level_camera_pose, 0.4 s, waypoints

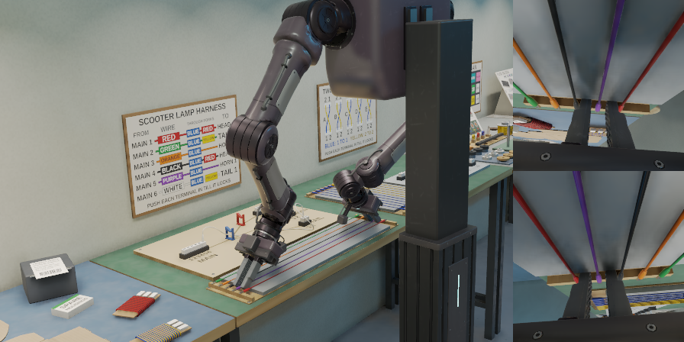R 336 639 1888, 47 71 53, -74 -1 67, 15. L -70 639 1442, -47 71 -52, 74 0 -67, 15. Base. Camera 1442, -1 24 97, 100 5 0
R584660722547571553426499567015 L482660611453571448574500433015 B500500500

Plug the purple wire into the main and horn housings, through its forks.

R584660722547571553426499567000 L482660611453571448574500433000
